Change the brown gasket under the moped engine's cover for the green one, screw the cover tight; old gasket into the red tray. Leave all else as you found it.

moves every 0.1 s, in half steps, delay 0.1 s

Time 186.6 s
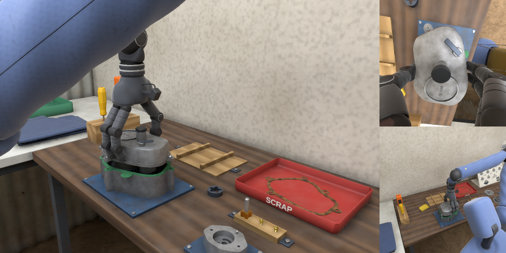C517 R467572442500600501435501424109t500432677i515559678m485567678e519458349

R497504500e504508499
R497506500500498500500e507510499
R497506500e507510499
R497506500e506508501
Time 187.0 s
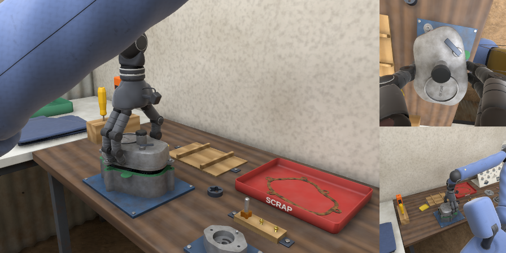C517 R467574442500600501435501424109t500432677i515559678m485567678e519459350

R497506500e506508501
R497506500t500522500m500479500e507508499
R497506500t500511501i500493500m500490501e506508498
Rt500499500i500501500m500501500
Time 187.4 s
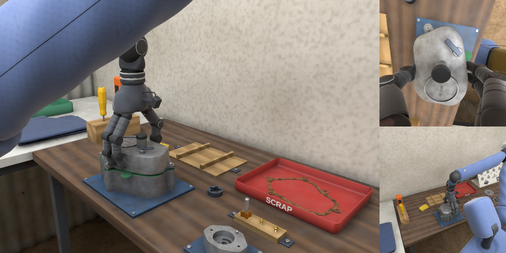C517 R467577442500600501435501424109t500432677i515559678m485567678e520459351

Rt500498500i500502500m500502500
R497494500t500497500i500503500m500503500
Rt500496500i500508500m500505500
Rt500493500i500513500m500508500
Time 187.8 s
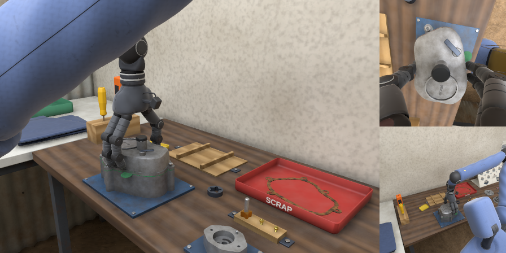C517 R467576442500600501435501424116t500428677i515563679m485571678e520459351

Rt500495500m500504500
hold
hold
hold
hold
